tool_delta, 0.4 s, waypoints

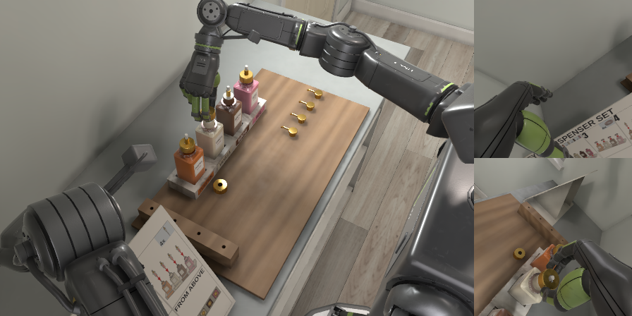R -74 739 738, 1 100 -1, -34 -1 -94, 28, tips 16 26 124, 23 69 125, 6 69 125, -10 42 56, -22 42 51. L -216 509 243, 0 100 0, 86 0 -51, 96, tips 15 12 123, 21 -106 124, 4 -106 125, -13 -107 122, -28 -104 102. Base. Camera 920, -1 78 63, 100 1 0

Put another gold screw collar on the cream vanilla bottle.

R501500502500500500485t500515496i499492498m500492498r500500500l501499501 L500500500t500500500 B500500500
